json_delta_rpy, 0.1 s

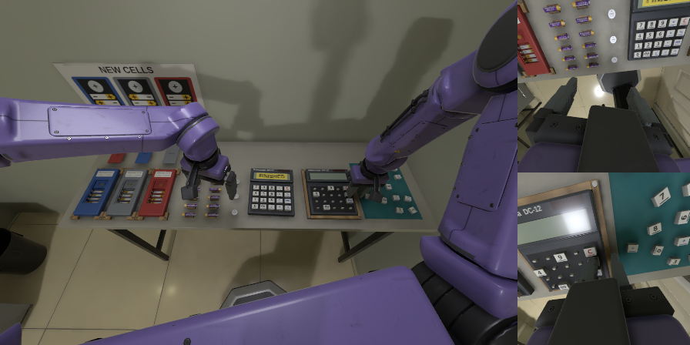R 378 -400 43, 0 -2 -100, -22 -97 2, 27. L 407 45 181, 0 0 -100, -50 -87 0, 94. Base. Camera 119 -13 650, 55 -12 -83, -21 -98 0

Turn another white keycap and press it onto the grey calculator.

{"right": {"position": {"x": -1.3, "y": -6.0, "z": 7.1}, "rotation": {"roll": -0.1, "pitch": -0.3, "yaw": -0.6}}}
